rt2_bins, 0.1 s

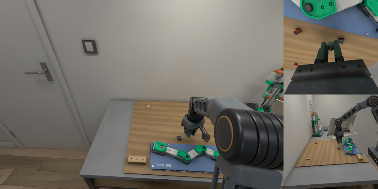R 485 -50 76, 0 0 -100, -43 90 0, 19. Base. Camera 29 172 622, 82 6 -57, 7 -100 0

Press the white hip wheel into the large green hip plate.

0 121 141 131 128 129 155 255 128 128 128
